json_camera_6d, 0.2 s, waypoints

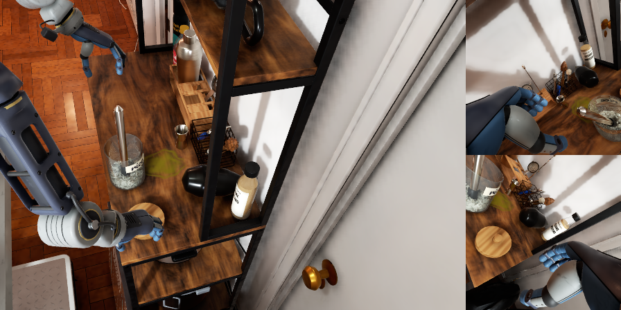R -200 172 805, -12 63 77, 77 -43 47, 53, tips 12 7 105, 18 72 105, 4 72 105, -11 73 103. L -307 -201 928, -4 79 61, -93 19 -30, 55, tips 13 -5 104, 18 -73 106, 3 -73 105, -10 -73 102. Camera 916, 12 -62 -77
{"right": {"position": [-0.200, 0.172, 0.805], "rotation": [-0.622, -0.654, 0.430, 0.773, -0.426, 0.471], "gripper": 0.053, "thumb": [0.012, 0.007, 0.105], "index": [0.018, 0.072, 0.105], "middle": [0.004, 0.072, 0.105], "ring": [-0.011, 0.073, 0.103]}, "left": {"position": [-0.307, -0.201, 0.928], "rotation": [0.356, 0.578, -0.734, -0.934, 0.190, -0.304], "gripper": 0.055, "thumb": [0.013, -0.005, 0.104], "index": [0.018, -0.073, 0.106], "middle": [0.003, -0.073, 0.105], "ring": [-0.010, -0.073, 0.102]}}

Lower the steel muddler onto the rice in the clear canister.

{"done": true}
